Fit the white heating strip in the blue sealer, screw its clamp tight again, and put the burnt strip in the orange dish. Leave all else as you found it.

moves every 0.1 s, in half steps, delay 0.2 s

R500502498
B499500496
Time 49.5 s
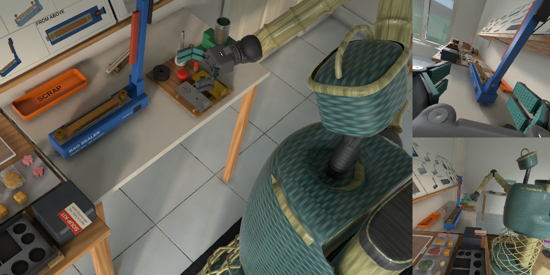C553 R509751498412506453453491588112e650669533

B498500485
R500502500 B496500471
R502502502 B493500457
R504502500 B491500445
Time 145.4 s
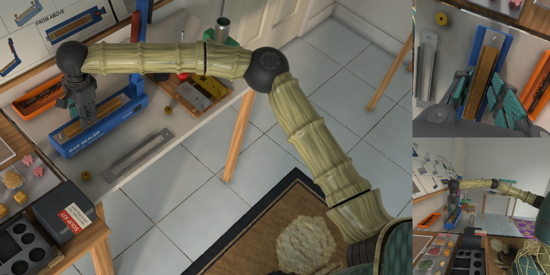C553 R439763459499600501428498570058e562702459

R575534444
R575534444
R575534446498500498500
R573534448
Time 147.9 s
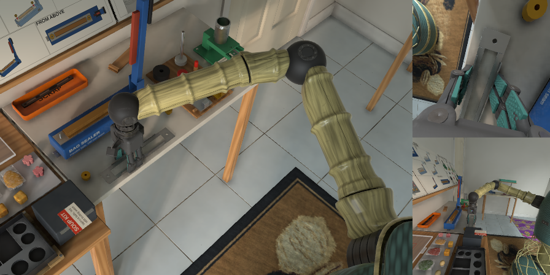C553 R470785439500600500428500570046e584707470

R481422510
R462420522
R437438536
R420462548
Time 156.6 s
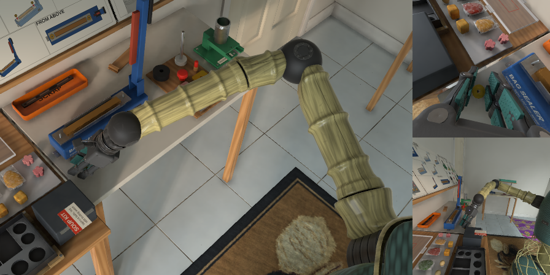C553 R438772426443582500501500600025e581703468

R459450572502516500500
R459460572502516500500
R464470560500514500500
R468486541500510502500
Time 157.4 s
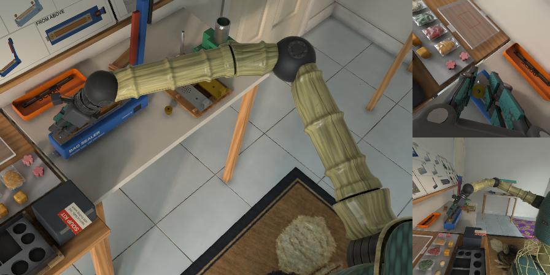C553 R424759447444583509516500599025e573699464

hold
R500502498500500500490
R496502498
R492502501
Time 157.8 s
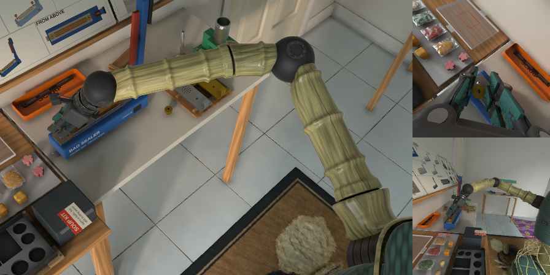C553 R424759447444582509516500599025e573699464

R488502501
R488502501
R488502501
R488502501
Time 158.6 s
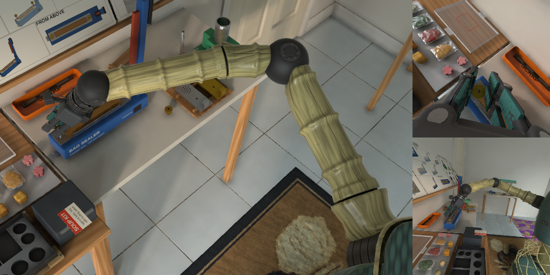C553 R419759447444582509516500599025e570700462

R500512500
R502512500
R502512500
R500514500
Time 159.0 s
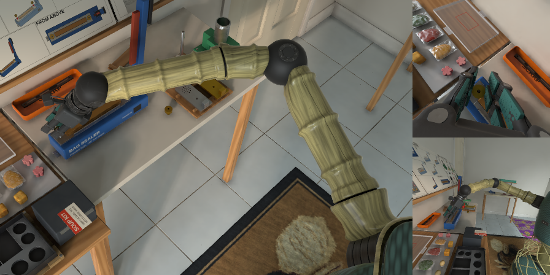C553 R419761447444582509516500599025e569701462

R500514500
R500508498
hold
hold
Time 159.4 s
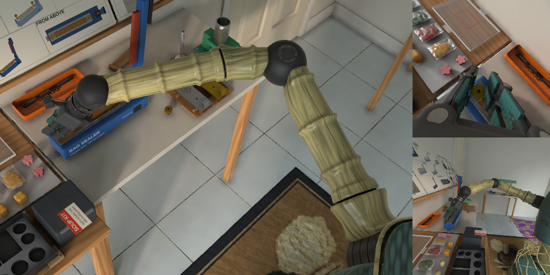C553 R419763447444582509516500599025e569701462

R500504500500498500510
R500504500500498500507
R500504500500500500500
hold
R502500498502500504500
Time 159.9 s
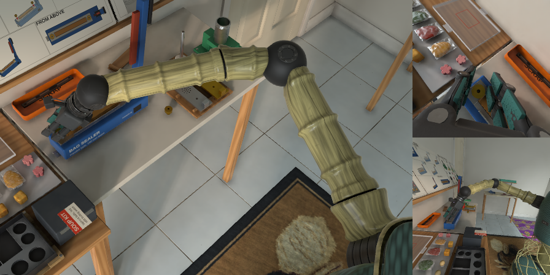C553 R419764448444582509516500599032e569702463

R502500498503502512500
R504502498504504520500e530506515
R506502497505504526500
R508502497507504529500
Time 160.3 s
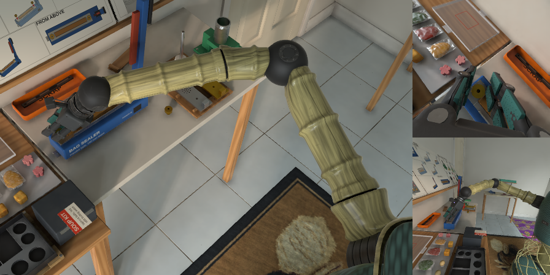C553 R419764447440579511517499599032e572702464

R508502497507504533500
R508504495507504533500
R506504495507504533500
R506504497507504533500
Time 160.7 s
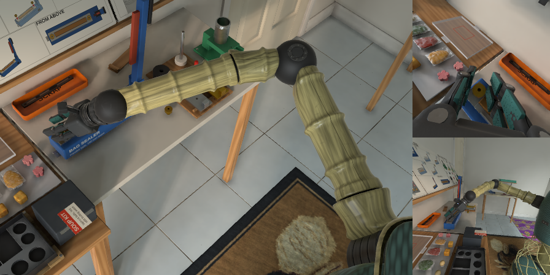C553 R421764447424563517520498598032e579707468

R506504495507502533500
R508502497507504533500
R508502497505504534500
R506502497505504534500
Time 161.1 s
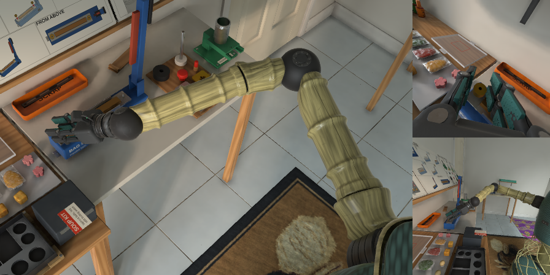C553 R422764446412542522523498597032e585721473

R508502497507504533500
R508502499507504531500
R506502497507504525500
R504502504504504516496
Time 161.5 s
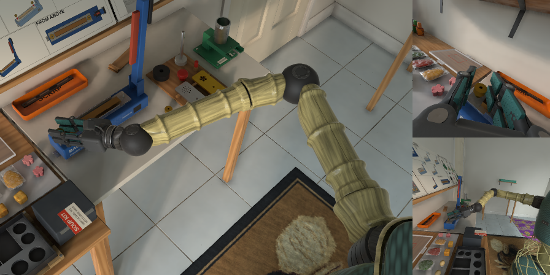C553 R424763446406522526526499596032e588734474

R503502510501502508500
R486502520
R448502525
R432502519
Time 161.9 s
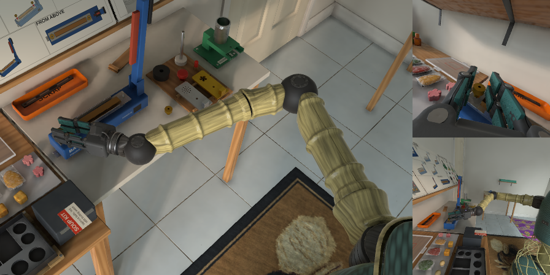C553 R425763447404509528528501596029e590743474

R451502497
R498502476
R549500467
R568500475
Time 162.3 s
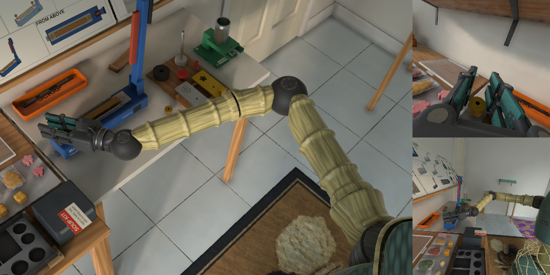C553 R415764449405509528528501596029e583743472

R546500495
R497500514
R448502527500500500500
R436504519
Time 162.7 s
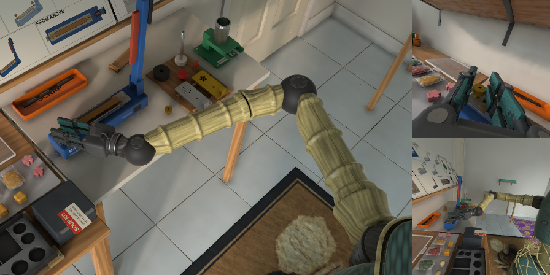C553 R424763447404509528528500596028e589743474

R455502494
R501500474
R551498467e535504511
R570500473e556502517
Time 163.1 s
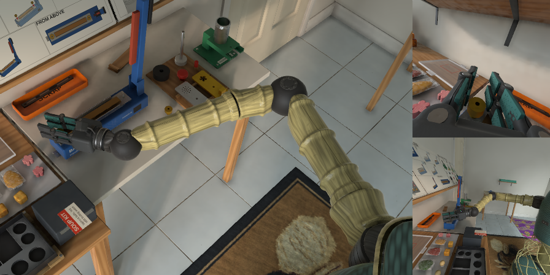C553 R414764449404509528528500596029e582743472

R548500495
R499502514
R448502527
R434504519
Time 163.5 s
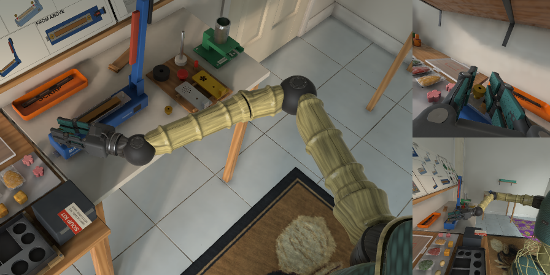C553 R425763447404508528528500596028e589744474

R455502494
R503500474
R553500469
R568500473
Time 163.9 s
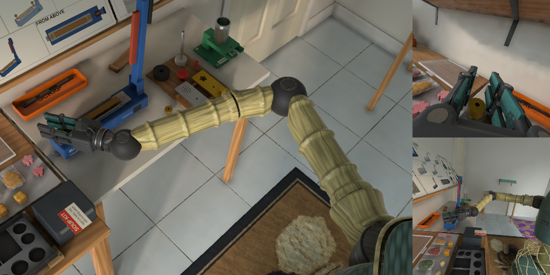C553 R414764449404509528528500596029e583744472

R546500495
R499500514
R450502527
R436504519
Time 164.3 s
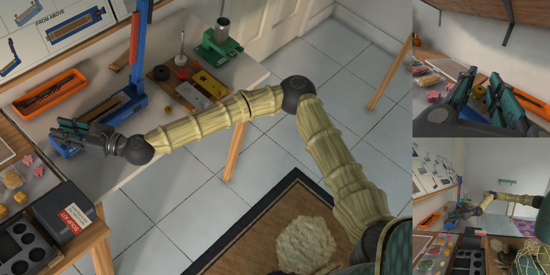C553 R424763446404508528528500596028e590744474

R455504494
R504502476
R553500469
R568500473
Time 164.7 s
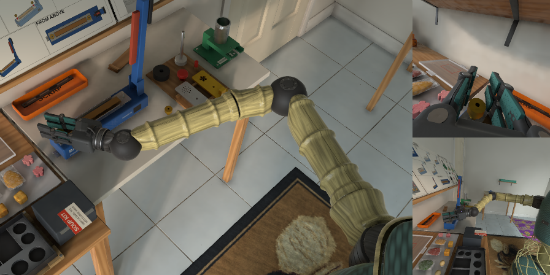C553 R414764449404509528528500596029e583744472

R546500497
R499500514
R450502525
R434502519
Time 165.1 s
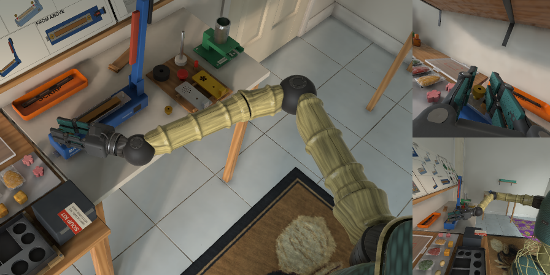C553 R424764446404508528528500596028e590743474

R455502494
R504500476
R553500469
R567500469
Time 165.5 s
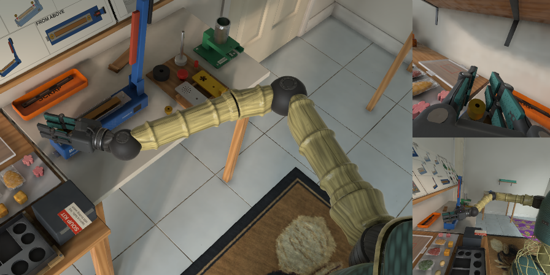C553 R414764449404509528528500596029e582743472

R545500485
R514500495
hold
R502500498
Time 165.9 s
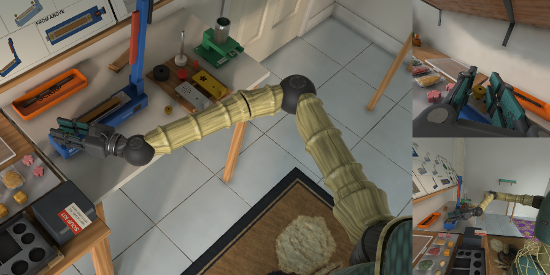C553 R424764446405508529529500596029e589743474

hold
hold
R523488492500500500508
R547478489
R573476505498504496500e566484516
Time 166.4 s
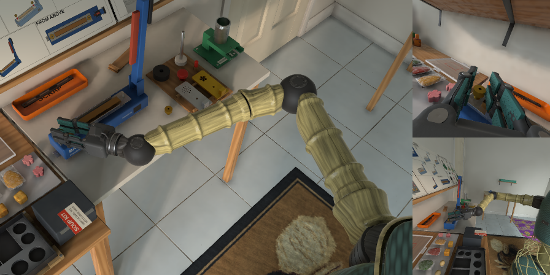C553 R424764446404509528528500596028e589743474

R585490528497510492500e578480516
R589504547495512492500
R588512554495514490500
R586516556495516490500
